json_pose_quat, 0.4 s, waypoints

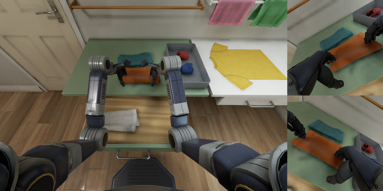R 589 -52 859, -3 20 -98, 100 0 -3, 74, tips 15 2 125, 21 91 125, 4 92 125, -13 92 122, -28 93 108. L 589 117 859, -3 -21 -98, -100 0 3, 74, tips 15 -2 125, 21 -91 126, 4 -91 125, -13 -92 122, -27 -93 108. Base. Head 0 55. Camera 106 0 1380, 57 0 -82, 0 -100 0
{"right": {"position": [0.589, -0.052, 0.859], "rotation": [0.082, -0.705, -0.701, -0.063], "gripper": 0.074, "thumb": [0.015, 0.002, 0.125], "index": [0.021, 0.091, 0.125], "middle": [0.004, 0.092, 0.125], "ring": [-0.013, 0.092, 0.122], "little": [-0.028, 0.093, 0.108]}, "left": {"position": [0.589, 0.117, 0.859], "rotation": [0.086, 0.703, -0.703, 0.066], "gripper": 0.074, "thumb": [0.015, -0.002, 0.125], "index": [0.021, -0.091, 0.126], "middle": [0.004, -0.091, 0.125], "ring": [-0.013, -0.092, 0.122], "little": [-0.027, -0.093, 0.108]}, "base": [0.000, 0.000, 0.000], "head": [0.000, 0.961]}

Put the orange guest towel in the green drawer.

{"right": {"position": [0.606, -0.051, 0.837], "rotation": [0.083, -0.705, -0.702, -0.061], "gripper": 0.075, "thumb": [0.015, 0.003, 0.124], "little": [-0.028, 0.094, 0.108]}, "left": {"position": [0.606, 0.118, 0.837], "rotation": [0.087, 0.702, -0.703, 0.065], "ring": [-0.013, -0.093, 0.122]}}
